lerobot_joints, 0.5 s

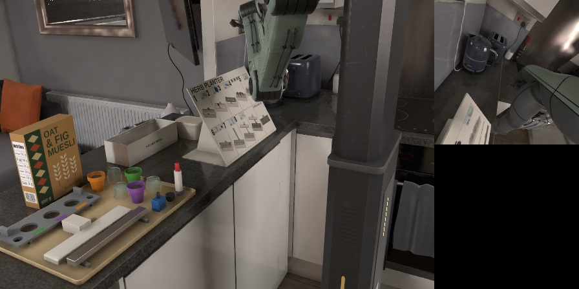R joints 53 38 96 -28 -102 40, 415 -584 272, 9 -7 -99, -27 -96 4, 66, tips 20 -3 149, 20 111 150, 8 53 90, -13 48 80. Torso joints 773. Base. Camera -299 975 603, 49 -79 -37, -86 -51 -4
{"j1.pos": 53.5, "j2.pos": 38.4, "j3.pos": 95.8, "j4.pos": -27.6, "j5.pos": -102.3, "j6.pos": 40.5, "grip.pos": 57, "thumb_x.pos": 19.8, "thumb_y.pos": -3.3, "thumb_z.pos": 148.8, "index_x.pos": 19.9, "index_y.pos": 110.9, "index_z.pos": 150.3, "middle_x.pos": 7.8, "middle_y.pos": 52.7, "middle_z.pos": 89.8, "ring_x.pos": -13.5, "ring_y.pos": 48.1, "ring_z.pos": 79.6, "t1.pos": 773.3, "forward.pos": 0.0, "left.pos": 0.0, "turn_left.pos": 0.0}

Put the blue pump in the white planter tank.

{"j1.pos": 59.9, "j2.pos": 32.9, "j3.pos": 107.9, "j4.pos": -6.5, "j5.pos": -103.3, "j6.pos": 27.9, "grip.pos": 32, "thumb_x.pos": 19.8, "thumb_y.pos": 17.8, "thumb_z.pos": 148.8, "index_x.pos": 19.9, "index_y.pos": 91.9, "index_z.pos": 150.1, "middle_x.pos": 7.8, "middle_y.pos": 52.8, "middle_z.pos": 89.2, "ring_x.pos": -13.9, "ring_y.pos": 47.9, "ring_z.pos": 79.9, "t1.pos": 773.4, "forward.pos": 0.2, "left.pos": 0.0, "turn_left.pos": 0.0}
